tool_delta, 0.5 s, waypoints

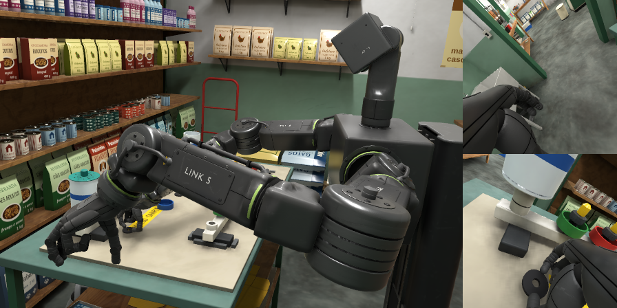R -279 569 1096, -12 98 -17, -82 0 57, 18, tips 13 17 91, 15 59 91, 5 37 57, -8 34 51, -18 33 46. L -204 334 551, 0 100 0, 100 0 5, 69, tips 13 2 105, 20 -80 105, 5 -80 105, -8 -33 55, -18 -33 50. Base. Camera 598, 1 28 96, 100 -5 0

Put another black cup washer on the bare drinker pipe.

R392456436504501478485t500504499i500495498m500501497r500501498l500501498 L501501499500500500499t500499500i500500500m500500500r500499499l500500500 B500500500
